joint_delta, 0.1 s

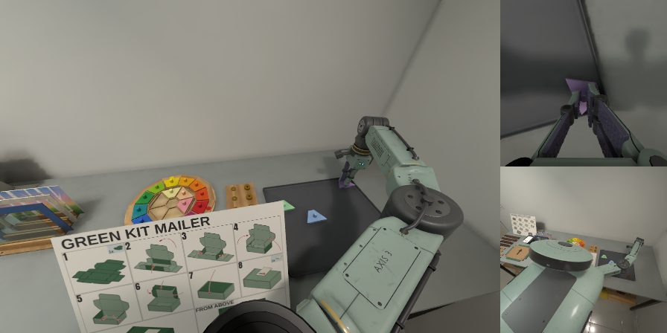R joints 54 97 -96 50 99 -90 87, 822 -328 834, 0 0 -100, 100 -2 0, 10. Torso joints 614. Base. Camera 241 11 1354, 76 10 -64, 12 -99 0

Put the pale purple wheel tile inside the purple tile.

R501519516502504476503490 B500500500
